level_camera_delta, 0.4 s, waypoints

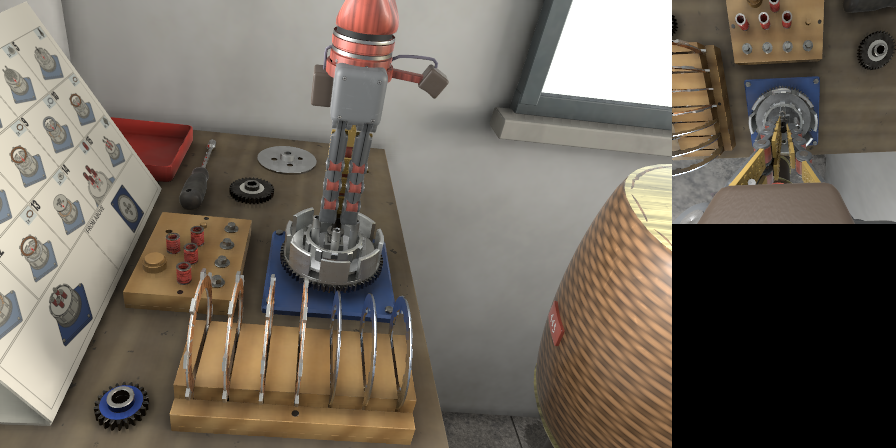R 43 327 543, 0 100 0, -1 0 100, 8. Base. Camera 1256, 6 55 84, 99 -12 0

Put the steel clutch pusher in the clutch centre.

R500500499500500500510 B500500500
